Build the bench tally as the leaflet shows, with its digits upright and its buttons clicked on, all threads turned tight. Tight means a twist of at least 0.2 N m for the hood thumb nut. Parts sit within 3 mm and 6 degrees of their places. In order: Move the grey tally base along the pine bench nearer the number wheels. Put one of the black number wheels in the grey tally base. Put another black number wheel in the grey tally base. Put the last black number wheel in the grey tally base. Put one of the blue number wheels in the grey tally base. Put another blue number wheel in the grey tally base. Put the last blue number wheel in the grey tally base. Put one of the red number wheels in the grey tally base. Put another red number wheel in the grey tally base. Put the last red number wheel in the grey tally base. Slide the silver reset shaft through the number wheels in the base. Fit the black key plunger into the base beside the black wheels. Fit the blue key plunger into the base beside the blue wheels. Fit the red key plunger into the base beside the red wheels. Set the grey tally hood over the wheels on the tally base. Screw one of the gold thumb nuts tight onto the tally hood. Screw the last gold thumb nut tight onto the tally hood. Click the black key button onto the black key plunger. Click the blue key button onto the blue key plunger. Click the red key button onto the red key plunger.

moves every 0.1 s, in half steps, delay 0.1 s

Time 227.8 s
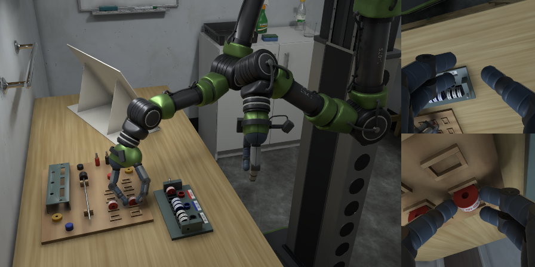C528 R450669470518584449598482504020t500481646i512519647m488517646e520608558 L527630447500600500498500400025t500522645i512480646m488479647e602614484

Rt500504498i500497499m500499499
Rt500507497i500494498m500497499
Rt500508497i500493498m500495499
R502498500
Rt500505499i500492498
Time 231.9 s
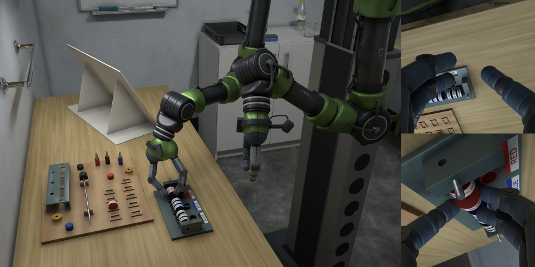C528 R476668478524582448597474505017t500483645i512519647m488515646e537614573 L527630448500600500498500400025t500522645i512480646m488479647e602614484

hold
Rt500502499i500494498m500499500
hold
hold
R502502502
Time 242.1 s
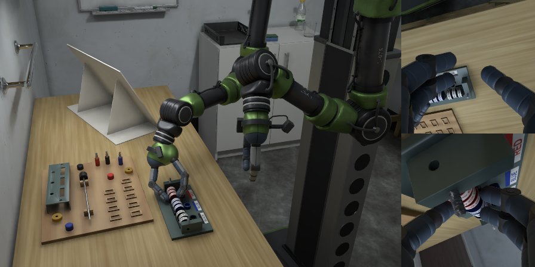C528 R477669475528571436595470508024t500479646i512520646m488519646e538614575 L527630447500600500498500400025t500522645i512480646m488479647e602614484

R500486502t500497500i500503501m500504501
R493470505502498502500
R479456509503498506500i500502500m500503500
R444448519511494517500
R408450531516490526500
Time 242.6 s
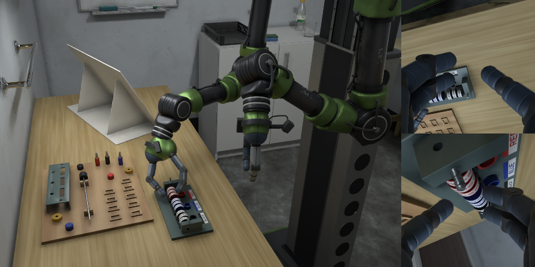C528 R474663477526574438596473509030t500476646i512523647m488523647e537614574 L527630447500600500498500400025t500522645i512480646m488479647e602614484

R379460541524488535500
R361472546526486538500
R356484549527486542500
R354490551527486542500
R354496551529486542500
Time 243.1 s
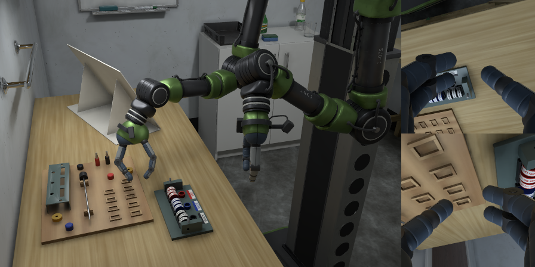C528 R447658486511588453599496516030t500476646i512523646m488523646e527612568 L527630447500600500498500400025t500522645i512480646m488479647e602614484

R354498551529486542500
R354504551529486542500
R358508551527486540500
R375512544524488537500
R400512536519490529500
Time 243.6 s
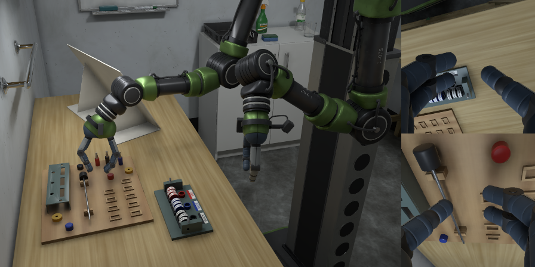C528 R417660496489595470594519527030t500476646i512523646m488523646e514607562 L527630447500600500498500400025t500522645i512480646m488479647e602614484

R437508524513494520500
R468504513
hold
hold
hold
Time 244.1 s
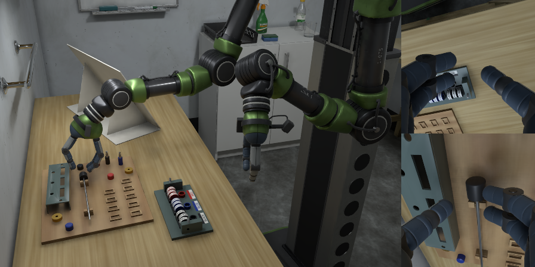C528 R409661499482595476592526531030t500476646i512523646m488523646e510606561 L527630447500600500498500400025t500522645i512480646m488479647e602614484

hold
R502516500498498500500
R504532497
R504546497
R502546500
R502534500
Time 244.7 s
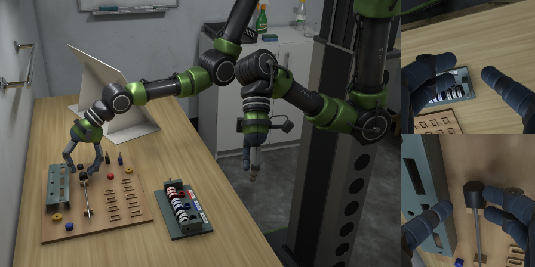C528 R409666498482595475591526531030t500476646i512523646m488523646e509605561 L527630447500600500498500400025t500522645i512480646m488479647e602614484

R502518502
hold
hold
hold
Ri500502501
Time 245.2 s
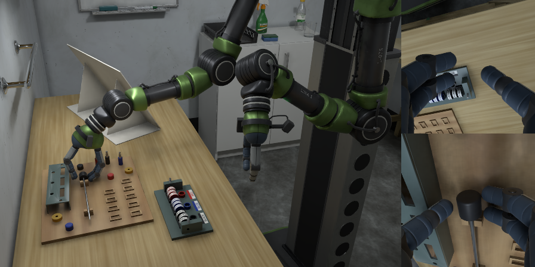C528 R409669498482595475591526531029t500476646i512522646m488523646e509605561 L527630447500600500498500400025t500522645i512480646m488479647e602614484

Rt500505500i500498501m500496500
R500502502t500511500i500491501m500489500
R500502502500498500500t500507498i500497500m500495499
Rt500514494i500490497m500489496
Rt500522489i500483493m500483493
Rt500523488i500482492m500482492
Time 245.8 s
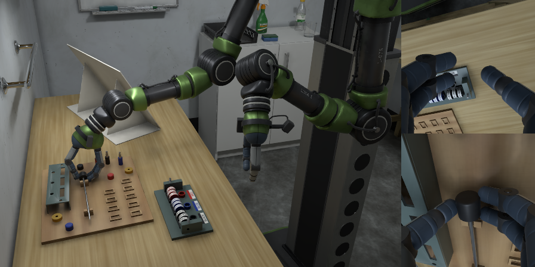C528 R409669498482595475591526532018t500483645i512518646m488518646e509605561 L527630447500600500498500400025t500522645i512480646m488479647e602614484

Ri500481492m500481492
Rt500522490
R502496500t500521490
R502480500
R502460500
R506436499
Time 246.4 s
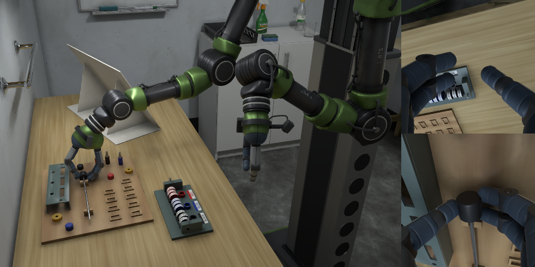C528 R409668498482595475591526532017t500484644i512518646m488518646e509605561 L527630447500600500498500400025t500522645i512480646m488479647e602614484

R515420496
R539418488
R559424479
R569448475
R565474478
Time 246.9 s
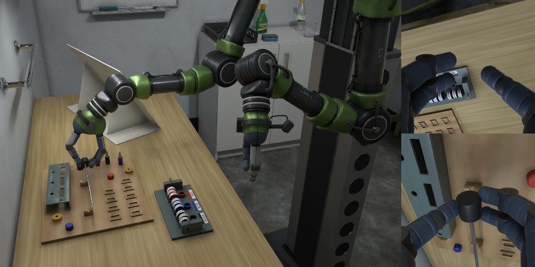C528 R413655497482595475591526532017t500484644i512518646m488518646e513607562 L527630448500600500498500400025t500522645i512480646m488479647e602614484

R546492485
R525498492
hold
Rt500520491i500480492m500480492
hold
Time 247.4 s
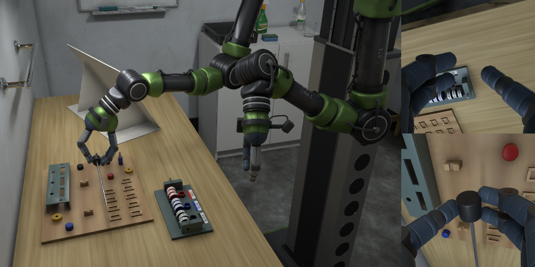C528 R422652493482595475591526532017t500484644i512518646m488518646e519609563 L527630447500600500498500400025t500522645i512480646m488479647e602614484

hold
B499496500
B498485500
B496470499
B494457499
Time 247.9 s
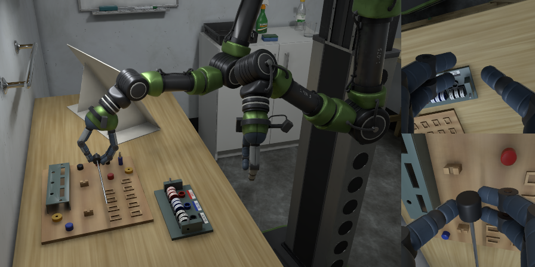C528 R421652498482595476591526532017t500484644i512518646m488518646e517609569 L526630452499600501498501400025t500522645i512480646m488479647e600614490

B492448498
L500496510 B492446498
B492450498
B494460499
B496473499
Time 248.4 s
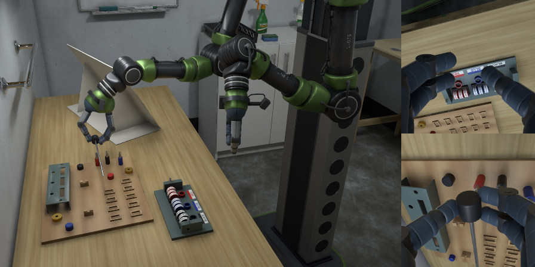C528 R412652529482595474591526531017t500484644i512518646m488518646e510609596 L517629482500600500498500400025t500522645i512480646m488479647e593614516

B498489500
R505498491
hold
L504500499500500500500
hold
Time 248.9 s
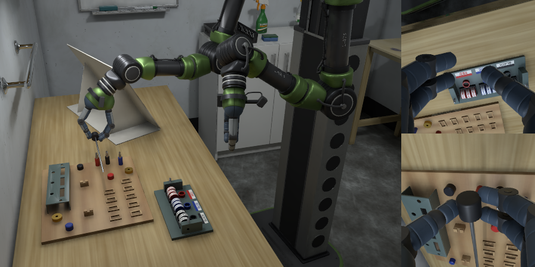C528 R412652529482595475591526532017t500484644i512518646m488518646e509609599 L517630482500600500498500400025t500522645i512480646m488479647e592614519

L499496508
hold
Rt500519492m500480491
hold
hold
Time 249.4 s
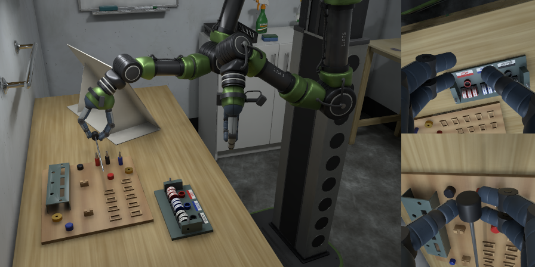C528 R412652530482595475591526532017t500483644i512517646m488518646e509609599 L517630483500600500498500400025t500522645i512480646m488479647e592614519

hold
hold
hold
R515482491500498500500
R531468481500494498500
